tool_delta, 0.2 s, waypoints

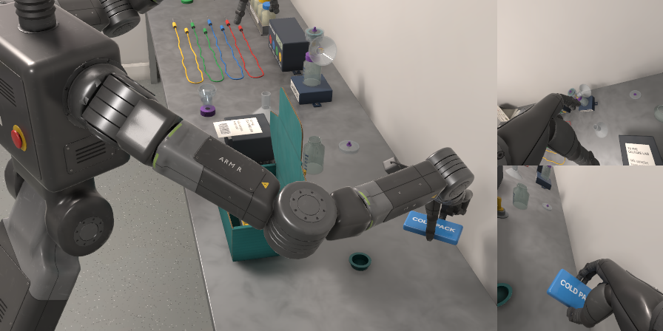R 376 887 1086, -1 100 0, 44 0 90, 50, tips 15 13 124, 23 78 125, 6 78 125, -10 42 56, -22 41 51. L 21 656 1612, 0 100 0, -76 0 -65, 96, tips 15 12 123, 24 -105 124, 6 -106 125, -10 -40 66, -21 -39 60. Base. Camera 1009, 0 57 82, 100 0 0

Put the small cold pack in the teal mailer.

R501499498500500500486t501522496i499489498m500489497r500500500l501499500 L499502499t500500500i500500500m500500500r500500500l500500500 B475524462
